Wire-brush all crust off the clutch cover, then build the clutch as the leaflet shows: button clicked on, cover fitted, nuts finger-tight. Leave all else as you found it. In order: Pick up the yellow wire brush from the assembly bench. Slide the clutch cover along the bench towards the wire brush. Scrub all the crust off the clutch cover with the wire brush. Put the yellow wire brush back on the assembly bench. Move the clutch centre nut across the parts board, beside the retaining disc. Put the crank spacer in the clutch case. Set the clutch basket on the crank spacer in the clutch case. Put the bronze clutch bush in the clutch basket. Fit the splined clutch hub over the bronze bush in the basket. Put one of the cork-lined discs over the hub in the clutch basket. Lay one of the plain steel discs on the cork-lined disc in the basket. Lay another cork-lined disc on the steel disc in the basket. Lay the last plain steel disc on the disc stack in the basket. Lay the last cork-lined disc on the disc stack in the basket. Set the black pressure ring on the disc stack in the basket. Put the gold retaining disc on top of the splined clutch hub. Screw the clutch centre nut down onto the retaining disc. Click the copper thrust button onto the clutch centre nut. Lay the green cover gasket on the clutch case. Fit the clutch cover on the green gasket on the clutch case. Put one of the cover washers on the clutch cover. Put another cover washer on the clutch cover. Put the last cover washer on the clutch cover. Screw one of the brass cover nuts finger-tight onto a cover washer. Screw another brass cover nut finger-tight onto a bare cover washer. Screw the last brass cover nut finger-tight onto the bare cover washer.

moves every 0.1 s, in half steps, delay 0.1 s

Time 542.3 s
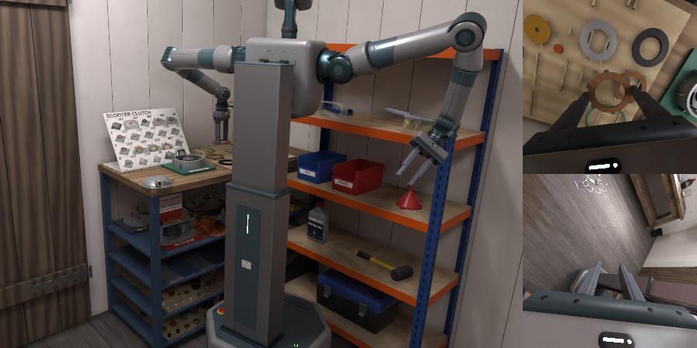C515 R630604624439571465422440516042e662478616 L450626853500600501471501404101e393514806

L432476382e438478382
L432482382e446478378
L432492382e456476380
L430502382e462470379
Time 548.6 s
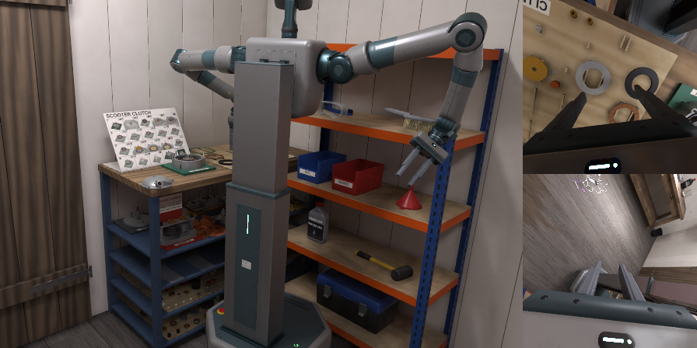C515 R630604625439571465422440516042e662478616 L474631843499600499471499404115e404518820

L547524540
L523514519
hold
L500500500
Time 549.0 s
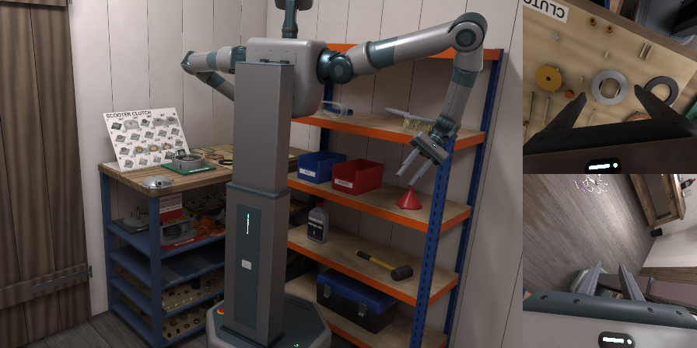C515 R630604625439570465422440516042e662478616 L482635849500600499471499404115e415520830

hold
hold
L500512500
L500524500
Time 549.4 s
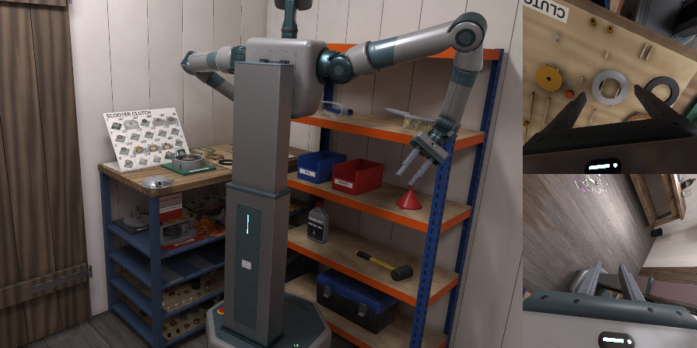C515 R630604624439571465422440516042e662478616 L482636849500600500471500404115e415520830

L498538498
L498542498
L498534498
L498522498
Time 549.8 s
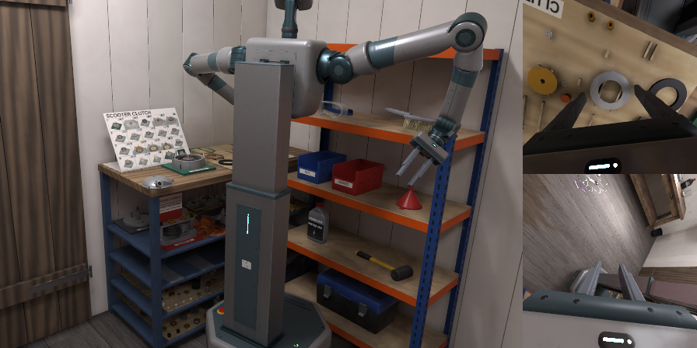C515 R630604625439571465422440516042e662478616 L483642850500600500471500404115e418522832

hold
hold
hold
L498498500500498500460
L500500500500498500460
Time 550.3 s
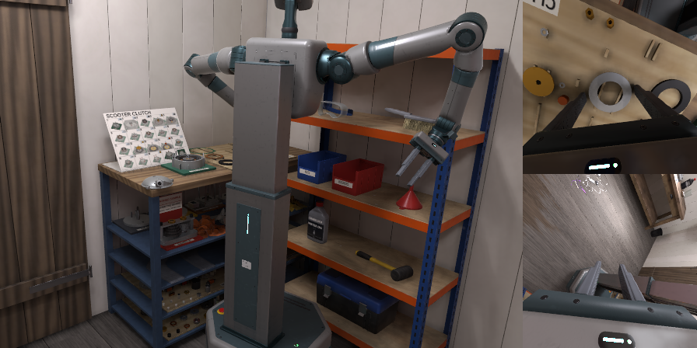C515 R630604624439571465422440516042e662478616 L482644849500600500471500404115e419523832

L500500500500500500460
L500500498500500498490
L498500498502500498490
L498500498502500500490
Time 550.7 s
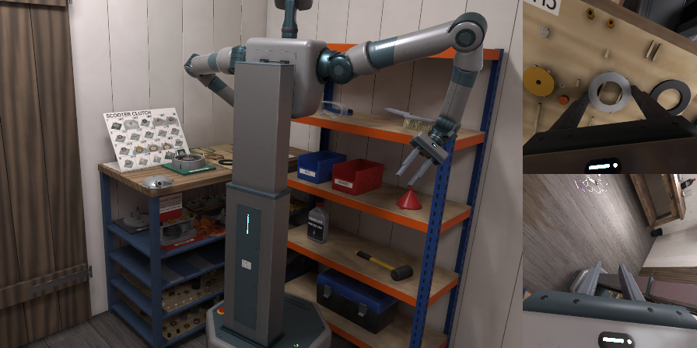C515 R630604624439571465422440516042e662478616 L483644850500600499472500404100e419523832

L498500498500500500500
hold
hold
hold
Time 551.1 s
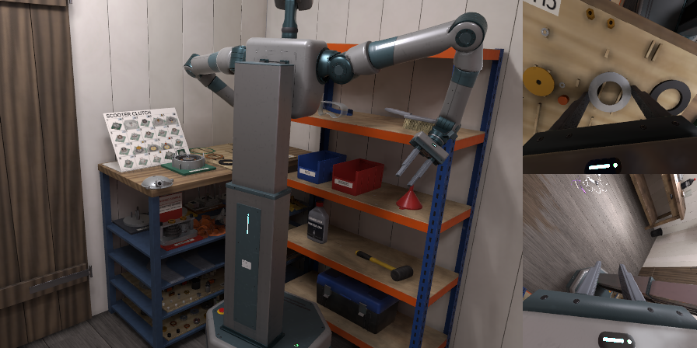C515 R630604624439571465422440516042e662478616 L483644849500600500472500404100e419523832

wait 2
L498492500
L496480498
L488460490
L475442477
L453432460
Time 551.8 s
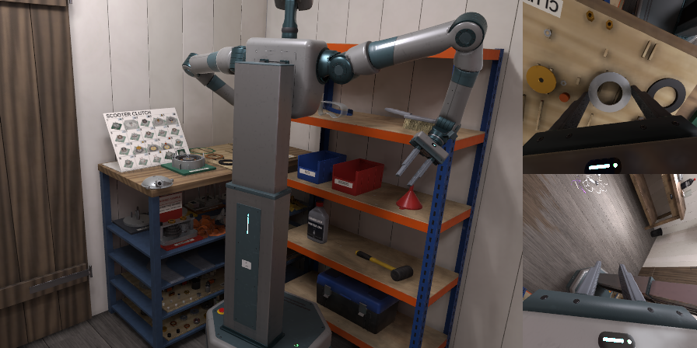C515 R630604625439570465422440516042e662478616 L481640849500600500472500404100e417522831

L432432444
L414442429
L407450421
L403458417
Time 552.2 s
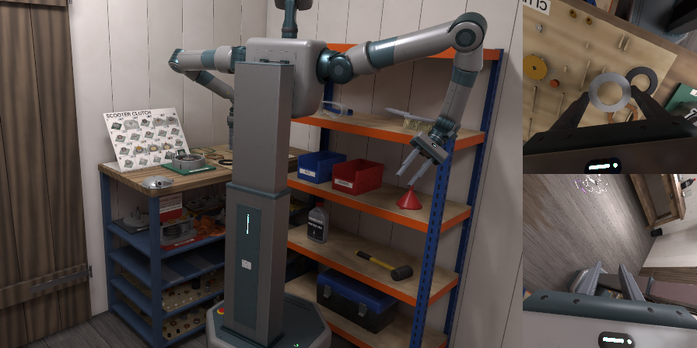C515 R630604624439571465422440516042e662478616 L469629838501600500472500404100e402517818

L401462415e412478369
L397470417e418480361
L397478417500502500500e429478358
L395490417e443474358
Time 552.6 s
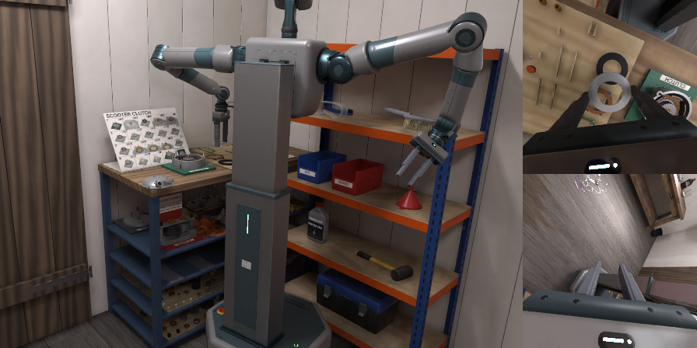C515 R630604625439571465422440516042e662478616 L451622823501600500471500404100e386513794

L393500418e454468362
L395508417e466466369
L397512415e476456377
L403512413e486458385
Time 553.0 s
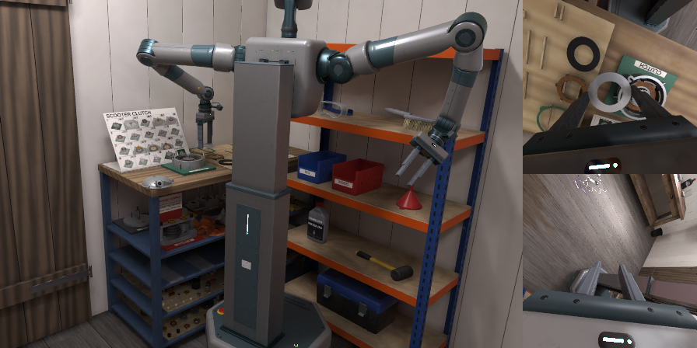C515 R630604624439571465422440516042e662478616 L432622808501600500470501404100e376508768

L411510419498500502500e491458400
L432508436
L453506456
L477502479
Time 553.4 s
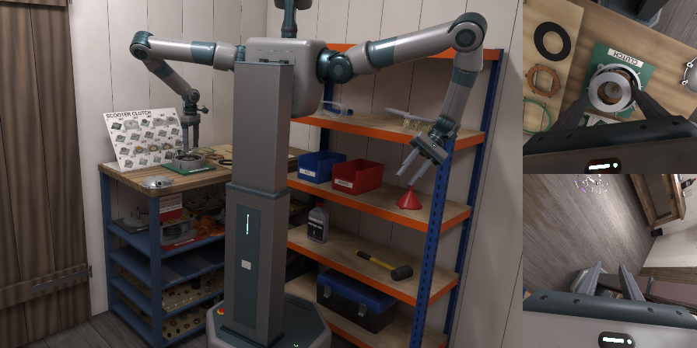C515 R630604624439571465422440516042e662478616 L417624794500600500470500404100e374500750

hold
hold
L500500500
hold
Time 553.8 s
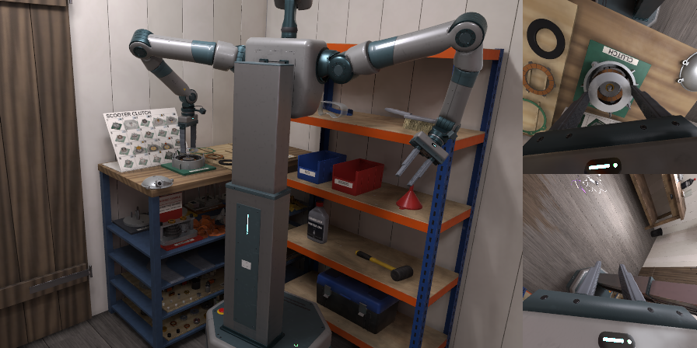C515 R630604624439571465422440516042e662478616 L415625792500600499470499404100e375499747

hold
L500506500
L500514500
L500524500
L500532500
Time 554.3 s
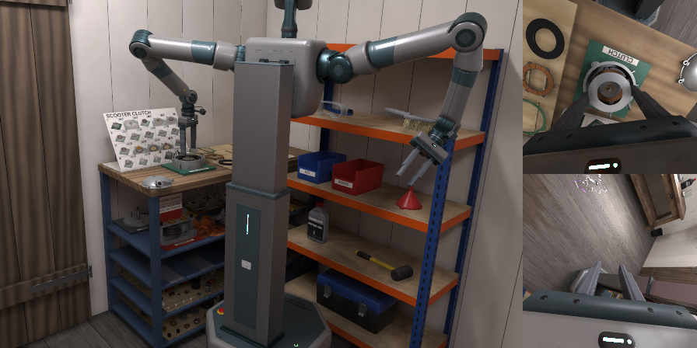C515 R630604624439571465422440516042e662478616 L415626792500600499470499404100e374499748

L500536500e496526508
L500534500
L500526500
L500518500
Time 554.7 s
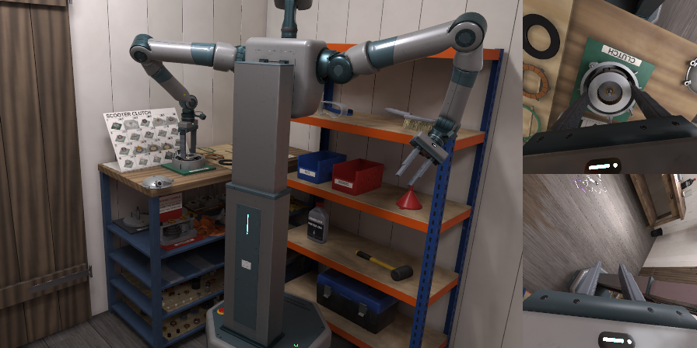C515 R630604624439571465422440516042e662478616 L415632792500600500470500404100e374504750

hold
hold
hold
L500502500500500498514
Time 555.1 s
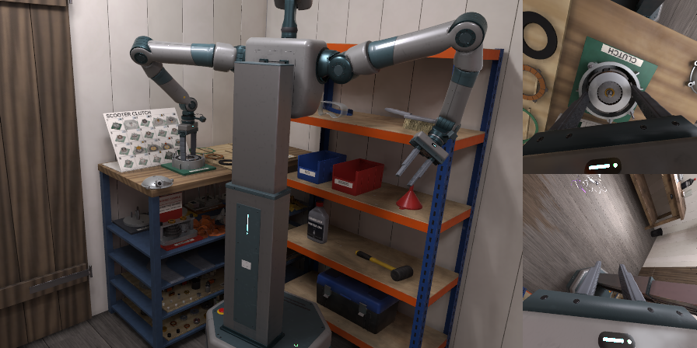C515 R630604624439571465422440516042e662478616 L415634792500600500470500404100e374506751

L500502500500500498505
hold
hold
hold
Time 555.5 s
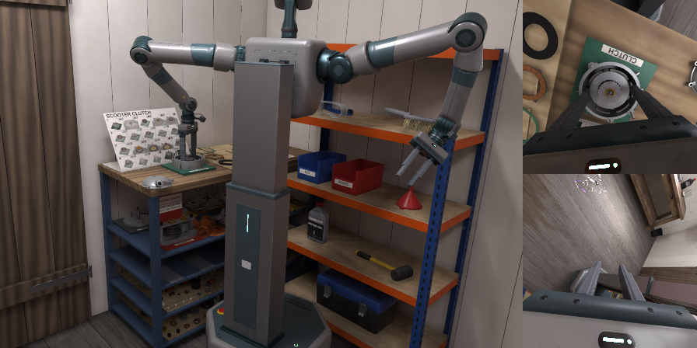C515 R630604624439571465422440516042e662478616 L415634792500600500470500404105e374506751

hold
L500496500500500500500
L500486500
L498468500
L498446498
L500440498e503458472
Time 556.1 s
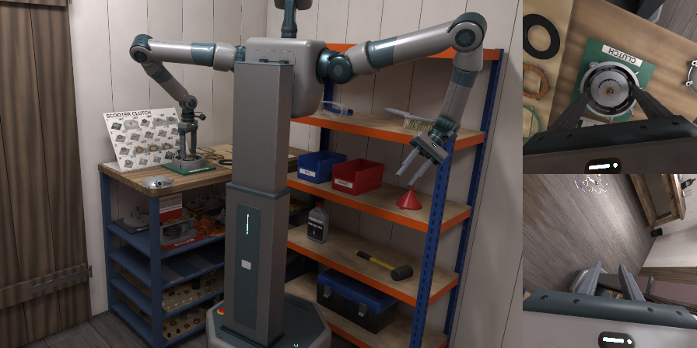C515 R630604624439571465422440516042e662478616 L415631792500600500470500404105e374504750

L500448500e503466474
L506468508500500500510
L513484524
L528492553
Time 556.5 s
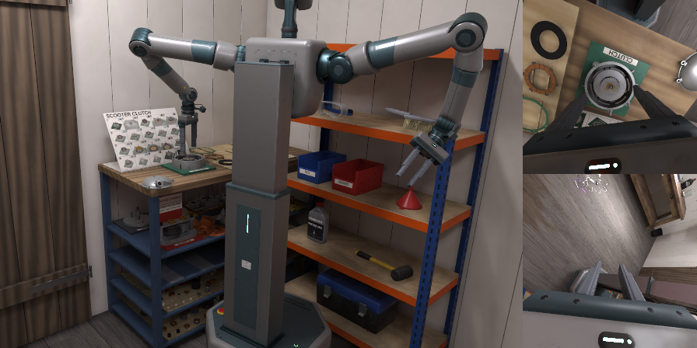C515 R630604624439571465422440516042e662478616 L416622793500600500470500404115e375497746

L545494586e501530580
L560494610e508542608
L570494624e518546627
L572504626e526542635
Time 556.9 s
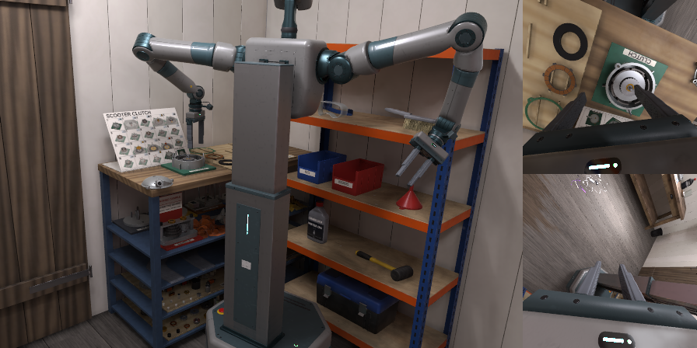C515 R630604624439571465422440516042e662478616 L424621808500600500471500404115e375502759

L570522622e536544637
L564544612502498500500
L559562604
L549564586
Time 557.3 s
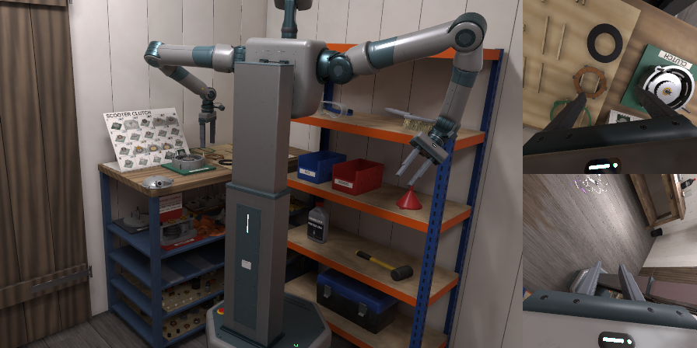C515 R630604624439571465422440516042e662478616 L436626830500600499471500404115e381510784

L536552563
L521532537
L510514514
hold
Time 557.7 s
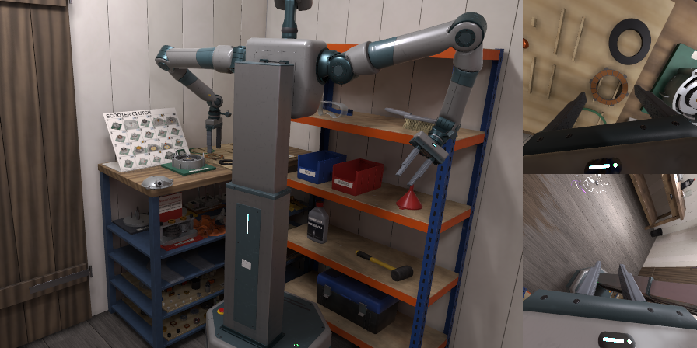C515 R630604625439570464422440516042e662478616 L443635842500600500471500404115e390514802

hold
L498498498
hold
hold
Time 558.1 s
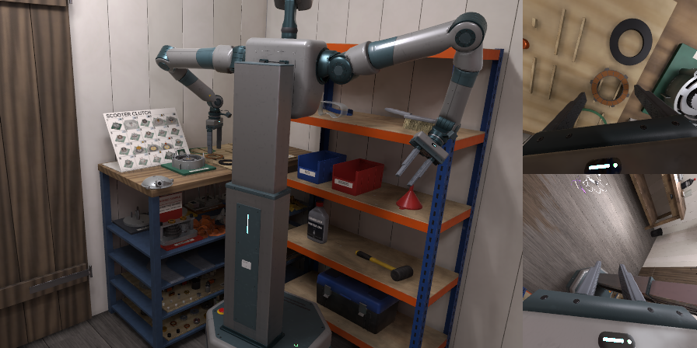C515 R630604624439571465422440516042e662478616 L443636842500600500471500404115e390514802

hold
L498498498
hold
hold
L498498498
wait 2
L500510498
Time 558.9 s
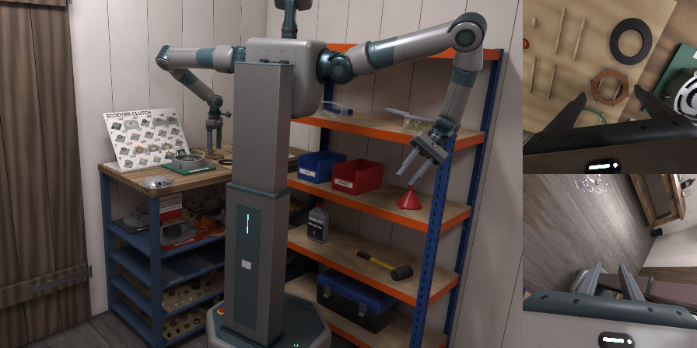C515 R630604625439571465422440516042e662478616 L443635842500600500471500404115e390514802

L500522498
L500536498
L500540498
L500534498
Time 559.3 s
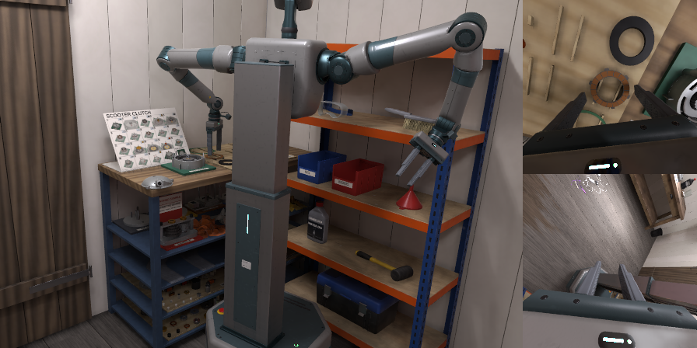C515 R630604624439571465422440516042e662478616 L443639842500600500471500404115e391515804

L500520498500500500500
L498508498
hold
hold
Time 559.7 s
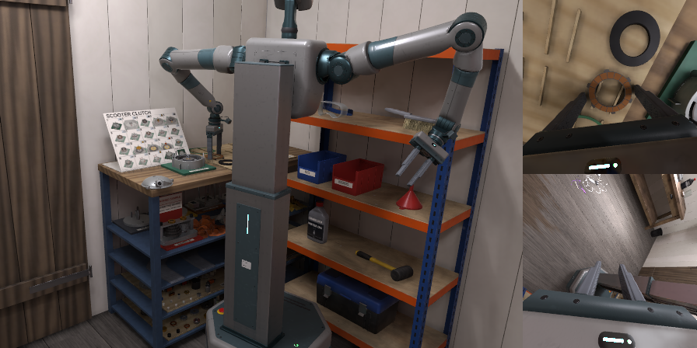C515 R630604625439571465422440516042e662478616 L443644842500600500471500404115e394516807

L500498498500500500460
L500500498500500500460
L500500498500500500460
L498500498500500500490
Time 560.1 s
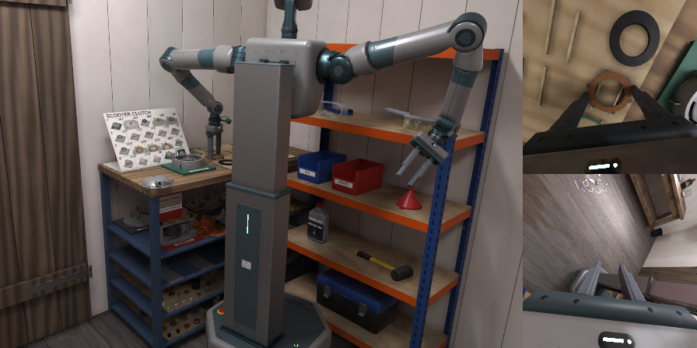C515 R630604625439571465422440516042e662478616 L443644842500600500471500404101e394516808

L498500498500500500490
L498500498500500500490
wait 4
L498490498
L498476496
L492450486
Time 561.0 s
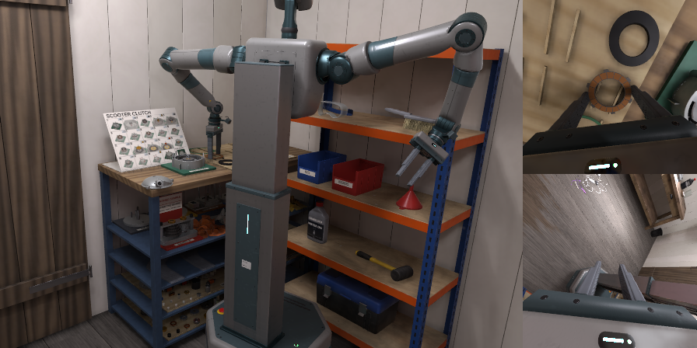C515 R630604625439571465422440516042e662478616 L443643841500600500471500404101e393516807

L481428467
Re500500498 L466412441e441474398
L455408418e436472372
L445424400e440468362
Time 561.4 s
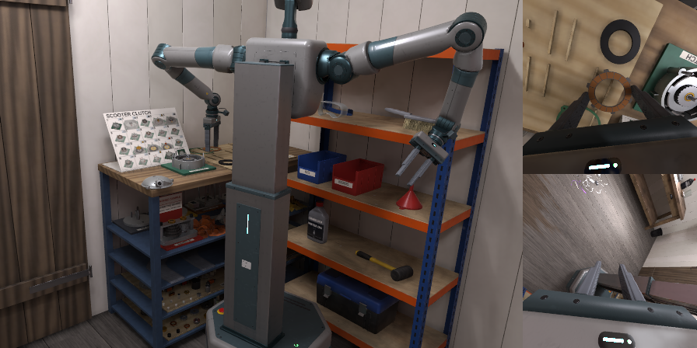C515 R630604625439571464422440516042e662478616 L439630835500600500471500404101e386512796

L438448390e452466364
L432476382e464462371
L428498378e474462375
L428510376e482460379
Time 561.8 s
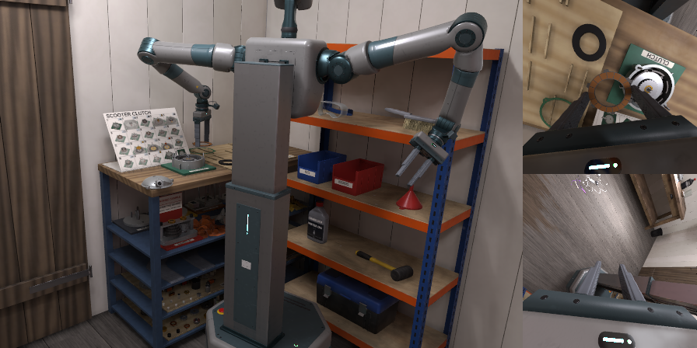C515 R630604624439571465422440516042e662478616 L428622815500600500471500404101e377506771

L434514384e488464386
L447510406e495472410
L464508437
L481504467498502500500
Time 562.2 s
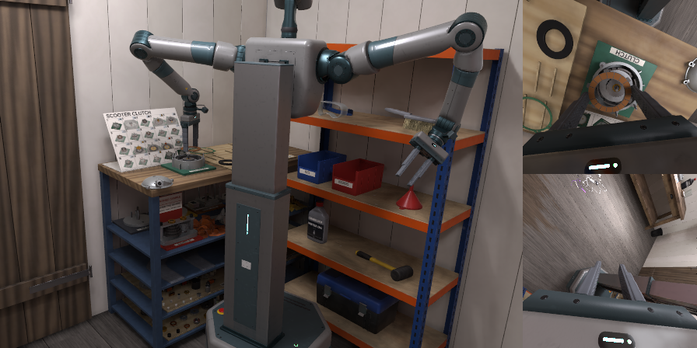C515 R630604624439571465422440516042e662478616 L417624795500600501471501404101e375500750

L492502488
hold
hold
hold
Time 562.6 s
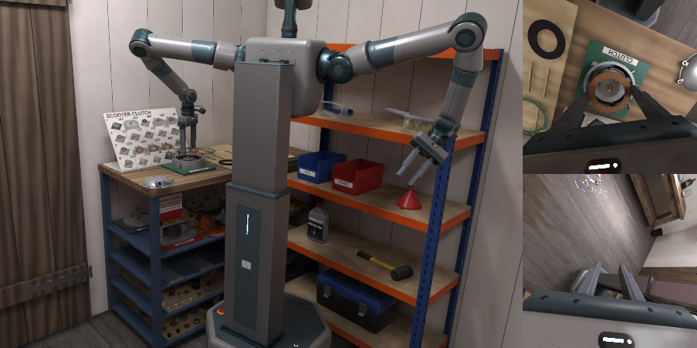C515 R630604624439571465422440516042e662478616 L415624792500600500471500404101e375498747

L500504500
L500512500
L500524502
L498534502
L498538502
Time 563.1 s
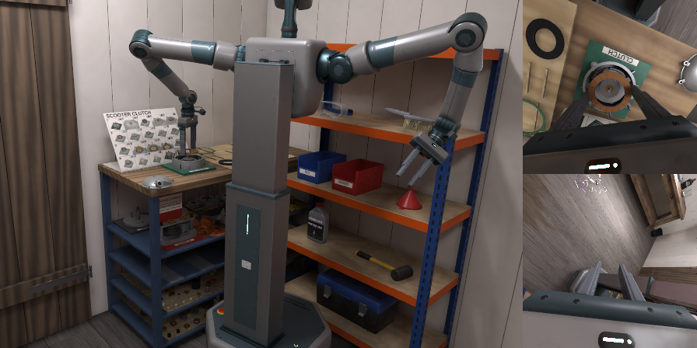C515 R630604624439571465422440516042e662478616 L415627792500600500471500404101e374499748

L500536500
L500528500
L500518500
L500508500
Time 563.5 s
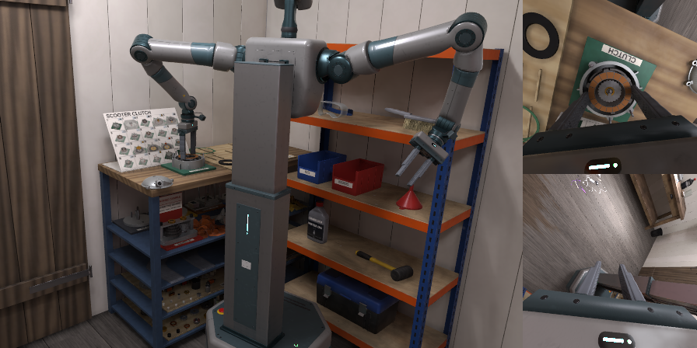C515 R630604624439571465422440516042e662478616 L415633792500600500471500404101e374504751

hold
hold
L500500500500500500514
L500500500500500500504
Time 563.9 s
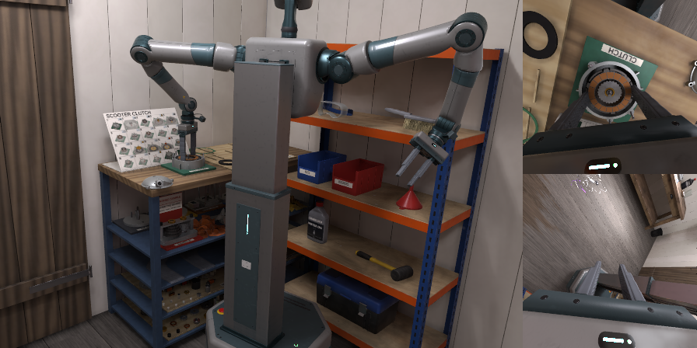C515 R630604624439571465422440516042e662478616 L415634792500600500471500404101e374505752

hold
hold
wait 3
L500490500e500500490
L500476500
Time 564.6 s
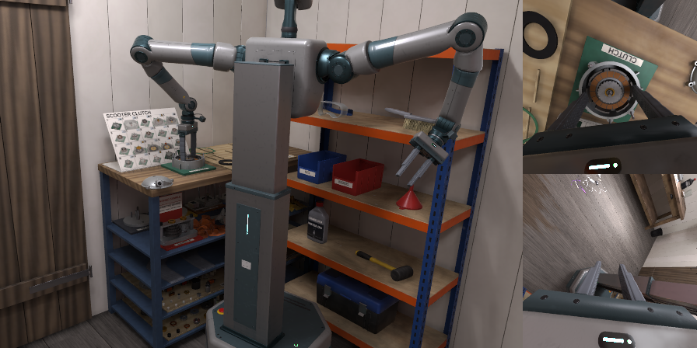C515 R630604624439571465422440516042e662478616 L415634792500600500471500404105e374505752

L500456500
L498442498
L500444500
L502458502500500500510
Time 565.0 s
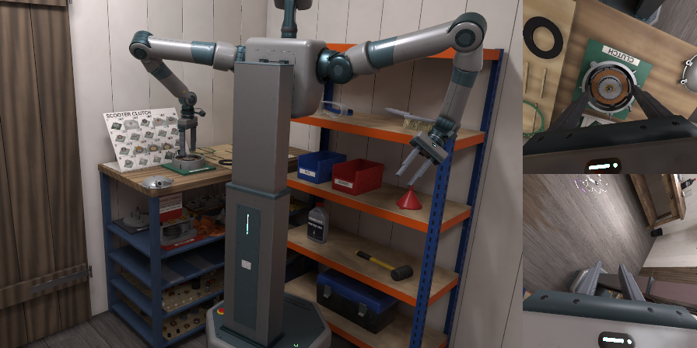C515 R630604624439571465422440516042e662478616 L415626792500600500471500404105e374500748

L510476510
L519488523
L543494545e499526546
L564496566e500540572
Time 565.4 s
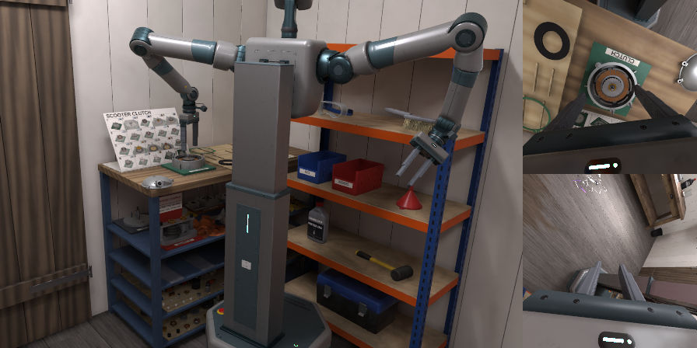C515 R630604624439571465422440516042e662478616 L417622795500600500471500404115e375497748

L581494579e507548598
L591494581e514544615
L600500575500498500500e524546625
L604508563e532544629
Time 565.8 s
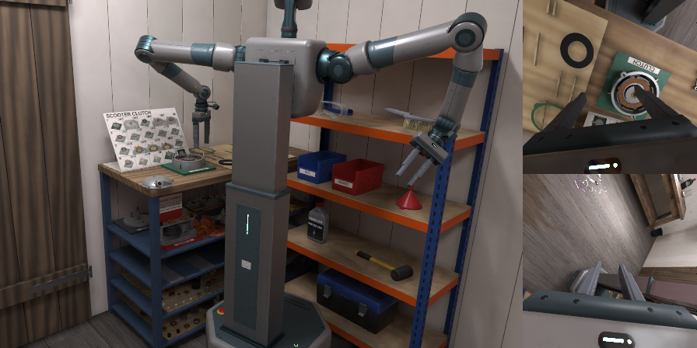C515 R630604624439571465422440516042e662478616 L432621809500600500471500404115e376504764

L607526543e544540637
L605544525e559538640
L598556515e569532642
L588558511
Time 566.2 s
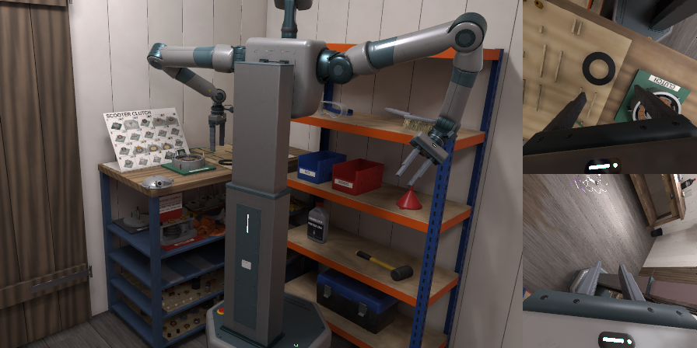C515 R630604624439571465422440516042e662479616 L451627816500600499472499404115e383512789

L566550506
L546534505
L522516503
hold
